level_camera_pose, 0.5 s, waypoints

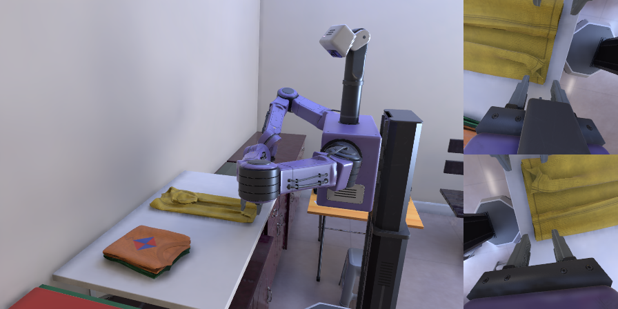R 111 554 1244, -17 97 -16, -95 -12 29, 44. L 71 554 1112, -6 98 17, 95 11 -29, 46. Base. Camera 610, 0 30 95, 100 0 0
R528638561483597484405488529044 L518638528494598517595511471046 B500500500

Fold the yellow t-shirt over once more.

R528648561486598485405491529044 L518649528496599514595508471046
